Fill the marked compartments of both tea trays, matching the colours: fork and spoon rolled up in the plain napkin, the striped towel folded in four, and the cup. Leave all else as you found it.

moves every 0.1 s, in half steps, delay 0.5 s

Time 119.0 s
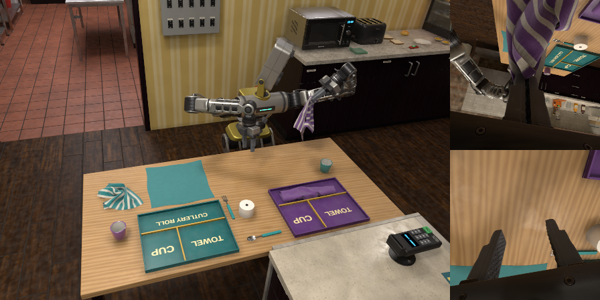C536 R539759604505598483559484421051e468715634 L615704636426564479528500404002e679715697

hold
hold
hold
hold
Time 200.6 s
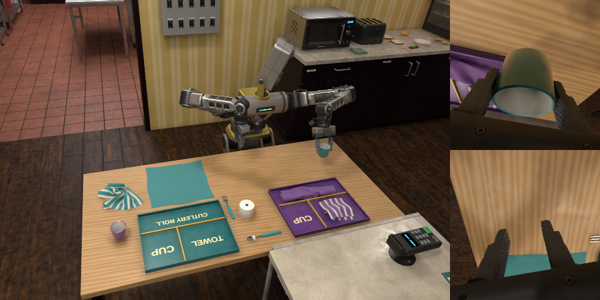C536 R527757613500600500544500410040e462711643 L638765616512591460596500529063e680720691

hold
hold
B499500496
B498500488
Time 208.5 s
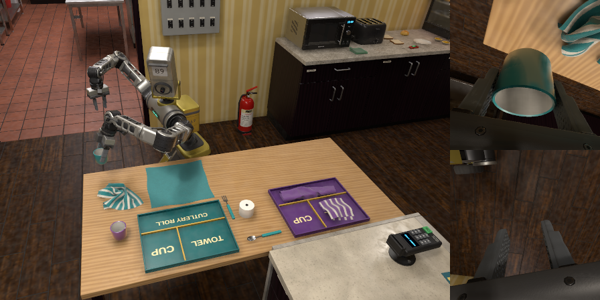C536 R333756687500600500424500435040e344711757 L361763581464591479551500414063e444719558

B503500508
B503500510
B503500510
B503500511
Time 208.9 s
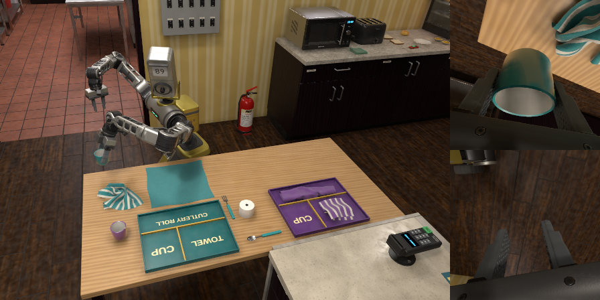C536 R332756686500600500424500435040e344711757 L361763581464591478552500414063e444719559

B503500513
B503500514
B504500515
B504500515
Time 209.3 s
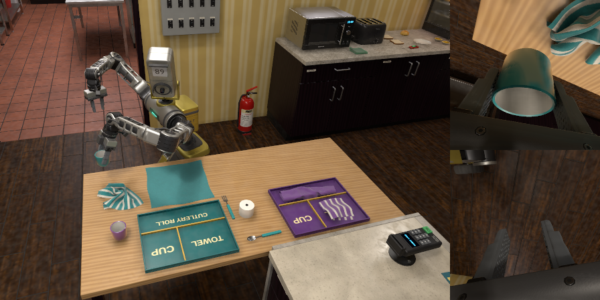C536 R331756682500600500426500433040e341711753 L363763578465591477554500416063e447719558

B505500516
B505500517
B505500517
B504500517
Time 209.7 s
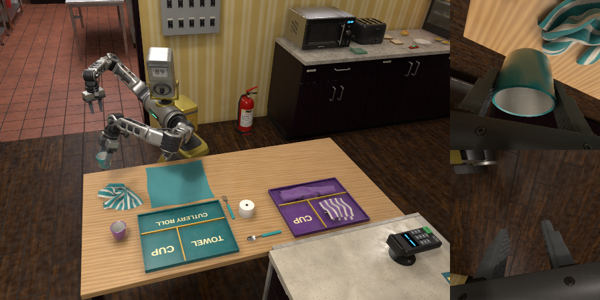C536 R330756678500600500429500430040e336711748 L366763575465591476557500418063e451719558

B504500518
B505500518
B505500517
B505500517
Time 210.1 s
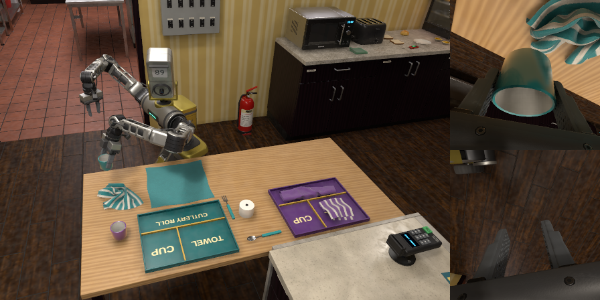C536 R329756672500600500432500426040e331711742 L369763570467591474561500421063e455719558

L500498500 B504500517
B504500517
B504500516
B505500515
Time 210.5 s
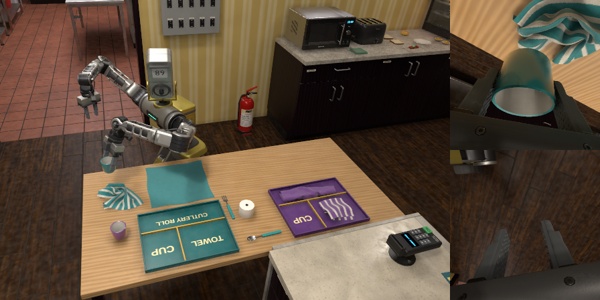C536 R328756665500600500436500423040e326711735 L374763566468591473565500424063e460719558

B504500514
B504500513
B503500512
B503500511
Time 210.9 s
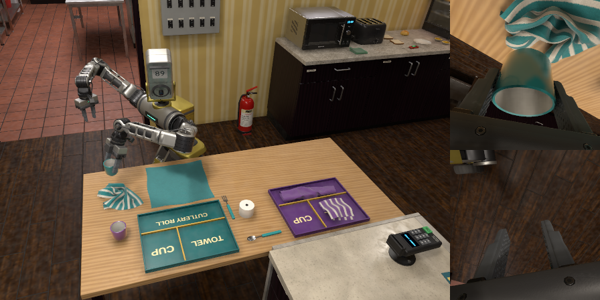C536 R327756658500600500440500420040e322711729 L378763562470591471569500428063e464719558

B502500509
B502500508
B502500507
B502500506
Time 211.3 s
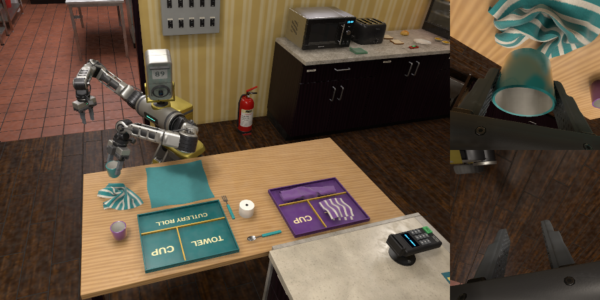C536 R326756653500600500444500417040e319711723 L382763558471591470572500431063e468719558

B501500504
hold
hold
hold
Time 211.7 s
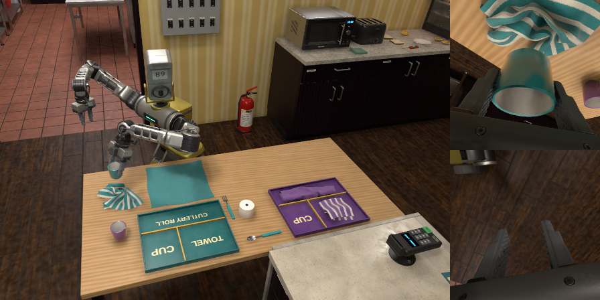C536 R326756649500600500446500416040e317711719 L384763556472591469574500433063e470719559

hold
hold
hold
hold
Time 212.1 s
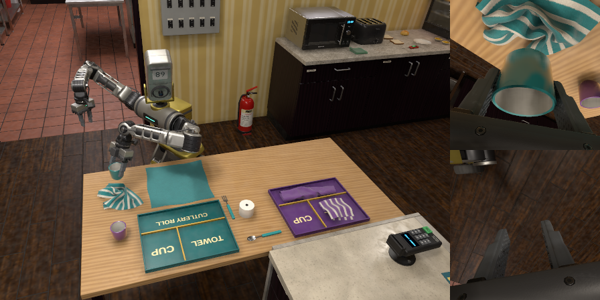C536 R326756648500600500447500415040e317711718 L385763556472591469575500433063e471719559

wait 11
L502500499
L506500494500498500500
L515500485500496500500
L526498472500492500500
L535498460500490500500
L543500453500488500500
L546500451500488500500
L546500451500488500500
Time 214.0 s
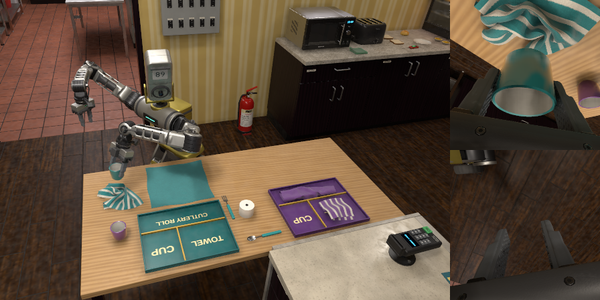C536 R326756648500600500447500415040e317711719 L386763554472591468576500435063e472720559

L545500450500486500500e533510506
L545500450499486498500
L543498450500488500500
L546500451500488500500
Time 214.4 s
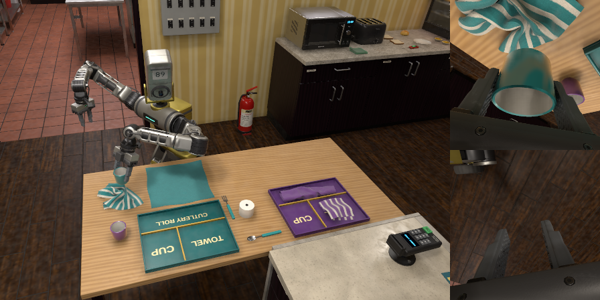C536 R326756648500600500447500415040e317711719 L395763544475591466581500441063e480723559

L546500451498486501500
L546498451497486499500
L545498450500486500500
L543500450500488500500
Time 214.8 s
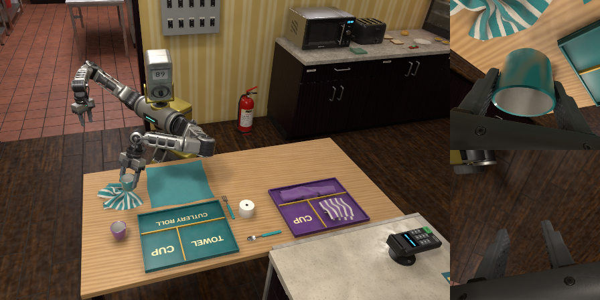C536 R326756648500600500447500415040e317711719 L406763532479591464587501450063e487726560

L544500452500488500500e518504508
L544502455500488500500
L542504456500488500500
L538510458499490498500
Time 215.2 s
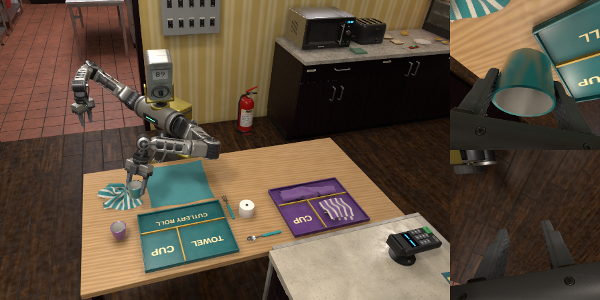C536 R326756648500600500447500415040e317711719 L415763523482591462591500458063e493730561

L537512459499492498500
L538512461500492500500
L538512461500490500500
L538512461498490501500
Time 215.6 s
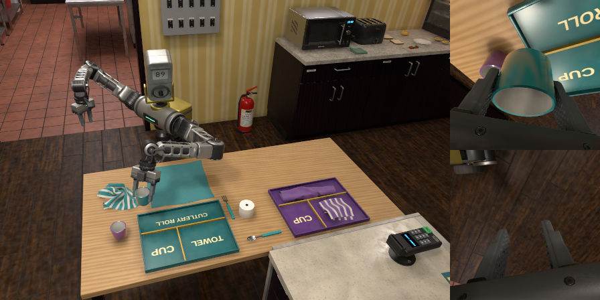C536 R326756648500600500447500415040e317711719 L425763513485591461594501466063e496732563

L536512462498492501500
L536512462500492500500
L535512460500490500500
L537512459500490500500
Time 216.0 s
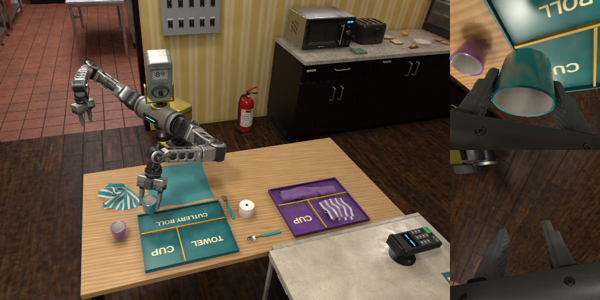C536 R326756648500600500447500415040e317711719 L433766504489591460596500473063e498734563

L538512461500492500500
L535512464500492500500e501498502
L532510466497492499500e496496497
L522506474497494499500e497498499
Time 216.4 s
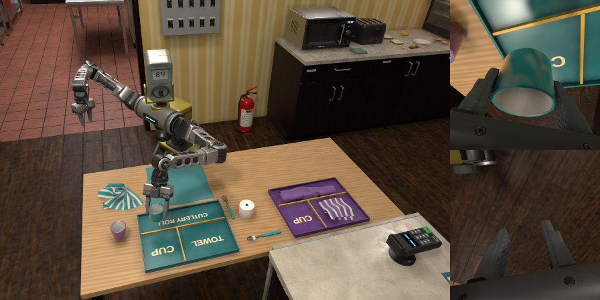C536 R326756648500600500447500415040e317711719 L441769495491591459598500479063e499736563

L516506484500496500500
L508502493
hold
hold
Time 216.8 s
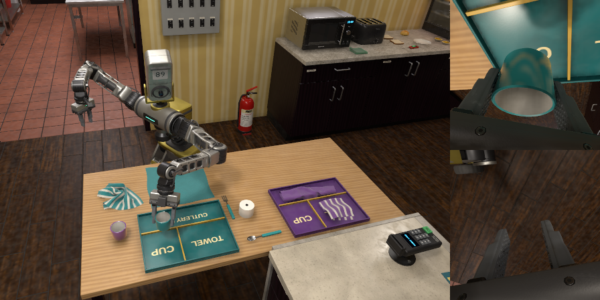C536 R326756648500600500447500415040e317711719 L449772487494591458599500485063e499736563

L498502497
L495508491
L489516485
L487520480
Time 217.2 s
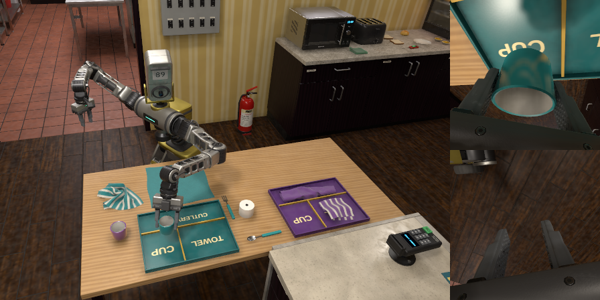C536 R326756648500600500447500415040e317711719 L451773485494591458599500487063e499736563

L487526477
L485526477
L487526477
L490526483
L495526491
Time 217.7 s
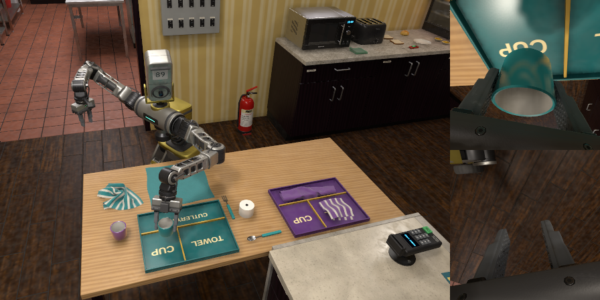C536 R326756648500600500447500415040e317711719 L449776482495591458599500487063e496736561

L496524497
L500522500
L500520500
L500516500
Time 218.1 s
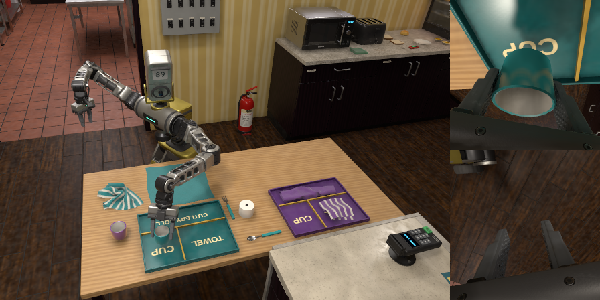C536 R326756648500600500447500415040e317711719 L447781477495591458599500487063e491737559

L500510500
hold
hold
hold
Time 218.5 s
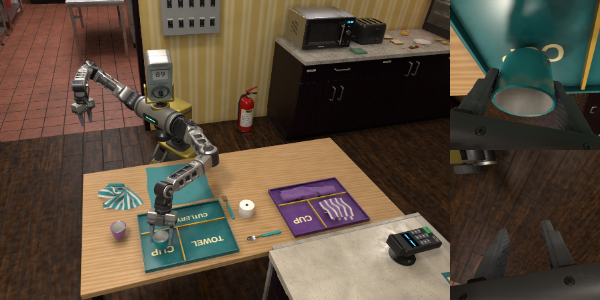C536 R326756648500600500447500415040e317711719 L446787477494591458599500487063e491738559

L500500500
L500502500
L501504502
L501506502
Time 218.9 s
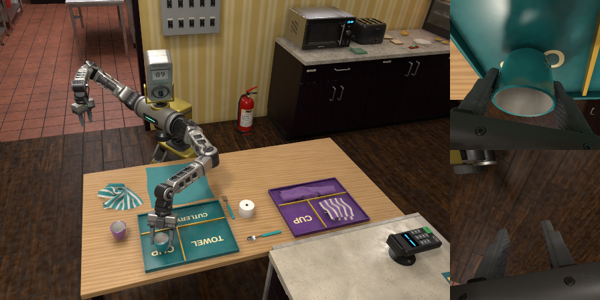C536 R326756648500600500447500415040e317711719 L446789477494591458599500487063e491739559

L500506500
L500506500
L500506500
L500506500
L500508500
L500500500
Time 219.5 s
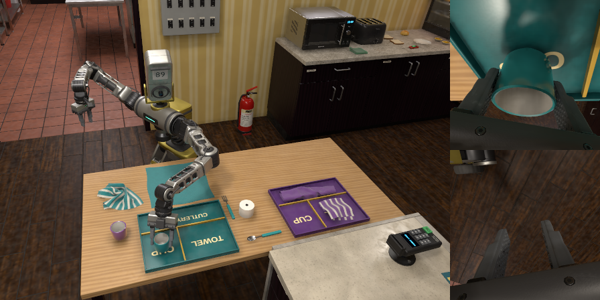C536 R326756648500600500447500415040e317711719 L446790477494591458599500487063e491739559

hold
hold
hold
hold
hold
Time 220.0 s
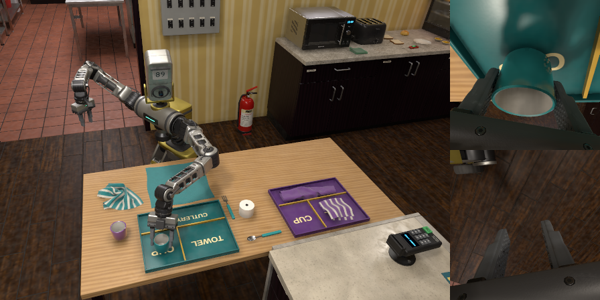C536 R326756648500600500447500415040e317711719 L446790477495590458599500487063e491739559

L500500500500500500525
hold
hold
hold
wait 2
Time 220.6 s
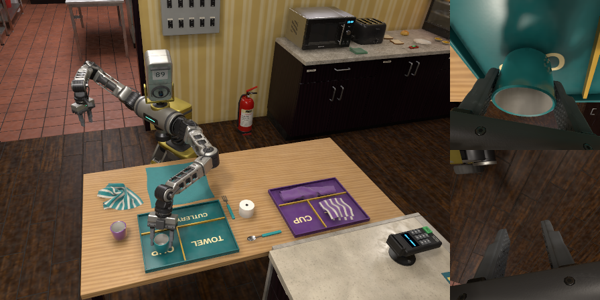C536 R326756648500600500447500415040e317711719 L446790477495591458599500487088e491739559

L499496503
L501490506
L503480510
L502472512
L502468515
L500466516
L500466516
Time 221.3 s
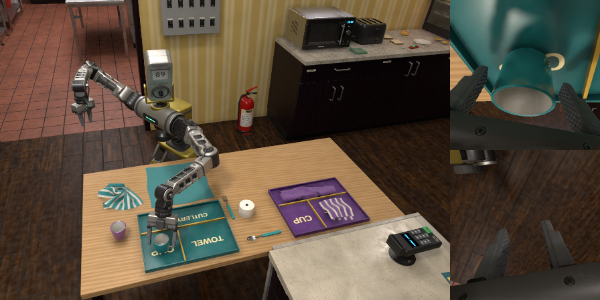C536 R326756648500600500447500415040e317711719 L446789477495591458599500487088e491739559

L498468517500502500500
L488472520
L476478523498504501500
L465482524497508502500
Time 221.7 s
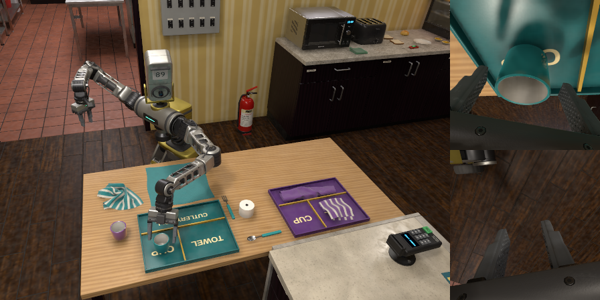C536 R326756648500600500447500415040e317711719 L446782480494591458599500487088e494738560

L459486525496508500500
L456488527497508499500
L453488526497510499500
L453488526497510502500e493486499
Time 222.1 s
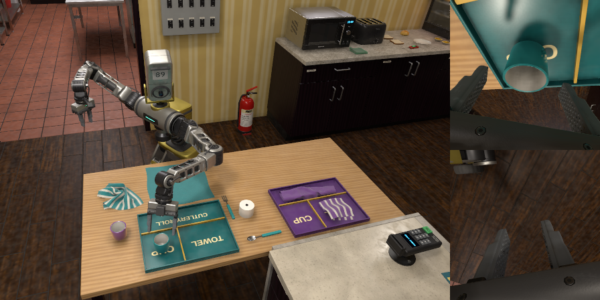C536 R326756648500600500447500415040e317711719 L445777484494590458599500486088e495737561

L456490527497508502504
L455488525497508502500
L454492524496508500500
L453498519496508500500
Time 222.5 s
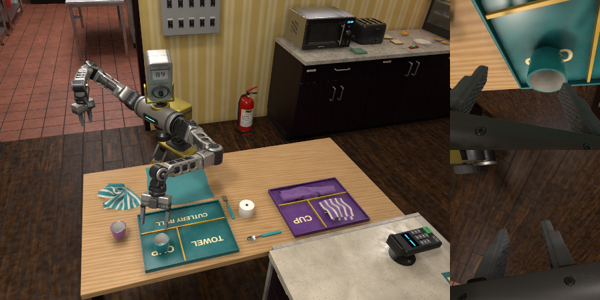C536 R326756648500600500447500415040e317711718 L436773490491589456598500480088e494736561

L454504517498508501500
L455508514498508501500
L454508512497508502500
L455508509497508502500
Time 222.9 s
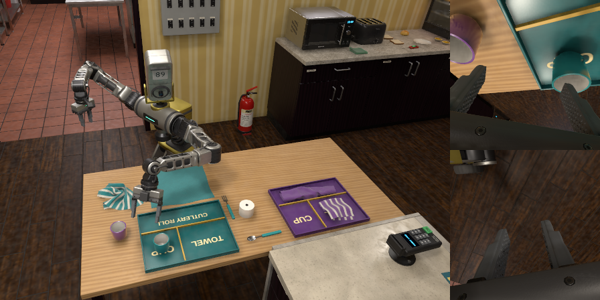C536 R326756648500600500447500415040e317711718 L426771495487588454596500474092e492734560

L455508509498508501500
L457508510498508501500
L460508511497508502500
L470506508
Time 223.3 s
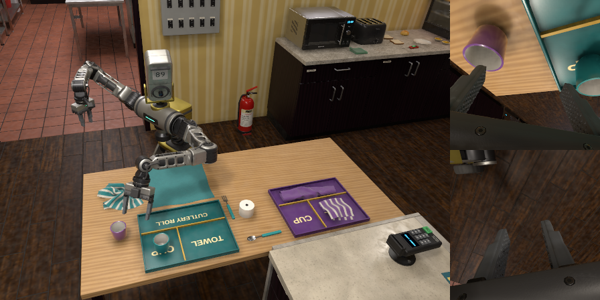C536 R326756648500600500447500415040e317711719 L416772499484586452595500468092e487733558

L482504505498502501500e490494499
L492502502e496492500
hold
hold
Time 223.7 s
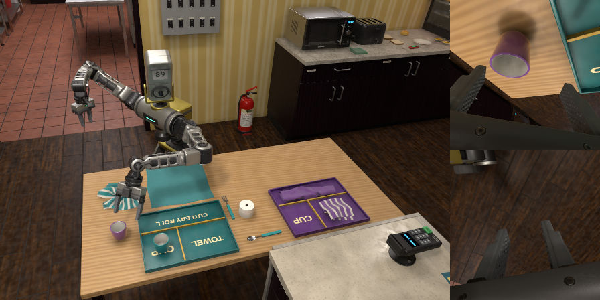C536 R326756648500600500447500415040e317711719 L405774501480585452592500462092e482733557

hold
L501504497
L499510494
L496518489
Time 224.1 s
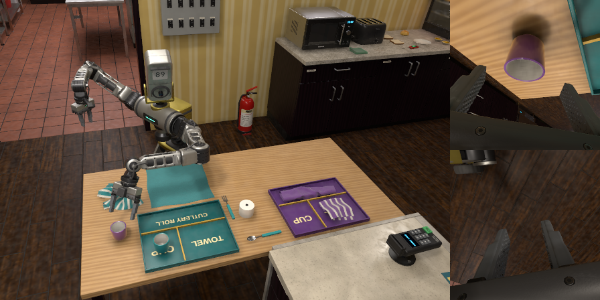C536 R326756648500600500447500415040e317711719 L402774502479585451592500461092e480732556

L493526483
L491530480
L491532480502502499500
L491530480
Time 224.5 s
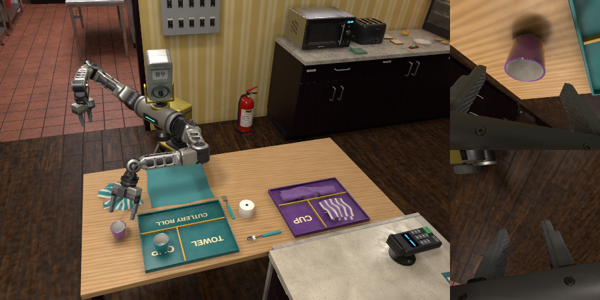C536 R326756648500600500447500415040e317711719 L402775501479585451592500461092e480732556

L492530482500500500500
L496528484
L494526485
L495524487
